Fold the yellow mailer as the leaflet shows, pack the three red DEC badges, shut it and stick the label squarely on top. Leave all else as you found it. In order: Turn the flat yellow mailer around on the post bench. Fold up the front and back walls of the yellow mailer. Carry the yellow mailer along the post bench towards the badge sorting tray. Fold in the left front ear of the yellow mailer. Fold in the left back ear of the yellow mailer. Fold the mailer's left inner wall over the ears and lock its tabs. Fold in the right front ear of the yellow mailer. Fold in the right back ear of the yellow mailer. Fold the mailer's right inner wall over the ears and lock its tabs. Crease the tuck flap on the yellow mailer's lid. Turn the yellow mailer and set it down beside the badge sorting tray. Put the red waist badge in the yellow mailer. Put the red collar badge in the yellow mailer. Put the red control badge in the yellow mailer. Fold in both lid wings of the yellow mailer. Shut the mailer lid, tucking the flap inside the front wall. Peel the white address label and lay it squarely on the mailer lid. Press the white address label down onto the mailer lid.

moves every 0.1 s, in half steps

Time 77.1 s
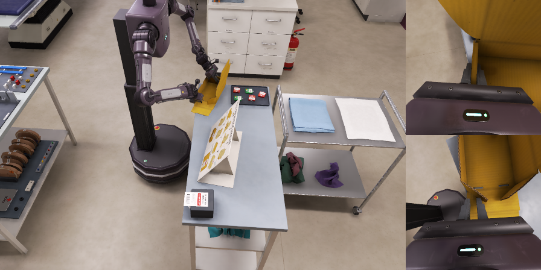C547 R494834641521582554593500464015e426756555 L532836691561576478465501406009e470746774

R553498552
R530498566
R509498568
R499498544
R500500514500500497500
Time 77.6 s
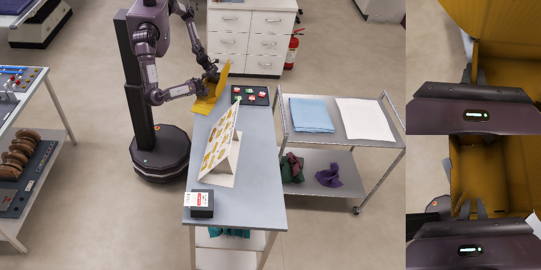C547 R502833655521582553593500464015e434764565 L532836691561576477464500407009e470746775

R520500489499502487500
R538500476496504476500e496490484
R542500463496506473500e489486477
R534500449497508477500 L499504501500500497500
R507498428503512489500
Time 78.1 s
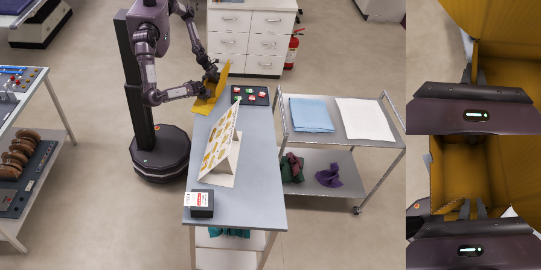C547 R511834647537578550590482461015e431762560 L532836691561576477464501407009e470746775

R483498410507516499500
R471498401509516506500
R475500403510516507500
R507500419509516506500
R542500440507514507500
